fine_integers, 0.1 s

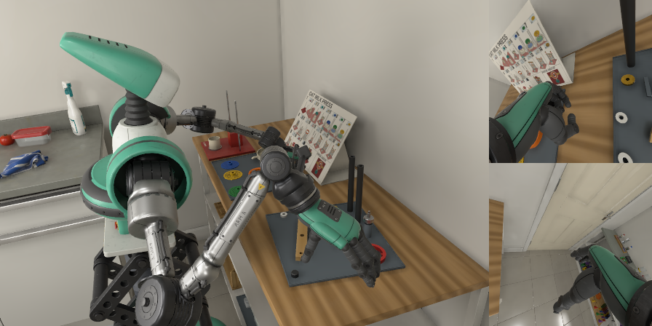R 334 -561 326, -1 0 -100, 77 -64 0, 96, tips 15 -12 123, 21 106 124, 4 106 125, -13 107 122, -28 104 102. L 534 139 96, -1 0 -100, -89 -46 1, 6, tips 18 -32 106, 18 -62 108, 6 -43 74, -10 -40 66, -22 -39 60. Base. Camera 58 -1062 816, 21 87 -44, 96 -28 -8
33410,-56058,32581,-28429,-13327,108,9600,1496,-1204,12306,2111,10566,12424,396,10633,12532,-1253,10669,12162,-2814,10436,10223,53390,13852,9597,26780,-16258,-104,558,1751,-3209,10593,1824,-6193,10752,616,-4341,7395,-973,-3998,6631,-2158,-3877,5984,0,0,0

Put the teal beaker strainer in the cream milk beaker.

33408,-56060,32598,-28421,-13327,97,9600,1492,-1200,12307,2113,10562,12425,393,10631,12533,-1256,10666,12164,-2816,10434,10224,55472,8431,9168,26638,-16525,-83,567,1785,-3250,10566,1843,-6145,10781,656,-4351,7437,-1059,-4004,6583,-2123,-3873,5947,0,-1,0
